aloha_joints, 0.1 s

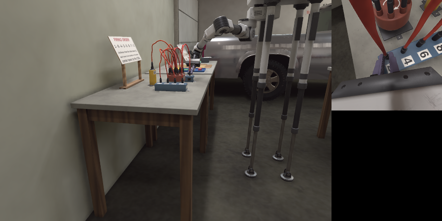R joints -63 101 115 125 -57 -98 -145, 647 193 872, 15 68 -72, 98 -20 2, 14. Torso joints 665. Base. Camera 401 1835 1102, 25 -92 -31, -97 -26 -3
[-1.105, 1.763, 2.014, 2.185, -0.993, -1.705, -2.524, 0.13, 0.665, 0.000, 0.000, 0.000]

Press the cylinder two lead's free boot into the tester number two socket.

[-1.104, 1.734, 2.036, 2.158, -0.978, -1.677, -2.512, 0.00, 0.664, 0.000, 0.000, 0.000]
